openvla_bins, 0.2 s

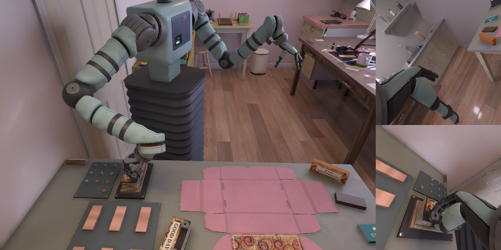R -193 182 842, 3 83 56, -86 -27 43, 15, tips 8 26 104, 20 53 105, 6 54 105. L 468 -276 1096, 2 82 57, -92 -21 34, 81, tips 13 10 103, 18 -89 104, 3 -90 105. Base. Camera 1519, -3 -82 -57

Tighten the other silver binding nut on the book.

128 128 128 130 190 171 1 130 131 127 127 126 127 127 126 127 128 128 128 128 128 128 255 128 128 128 128 128 128 128 128 128 128 128 128
